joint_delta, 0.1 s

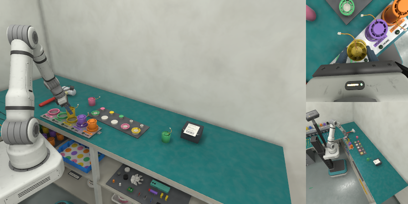R joints -49 26 125 -44 30 113, 409 283 93, 32 -15 -93, -43 -90 0, 55. Torso joints 499. Base. Camera -89 -823 807, 68 55 -48, 66 -75 7

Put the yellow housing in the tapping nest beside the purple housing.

R502510501487492513492 B500500500
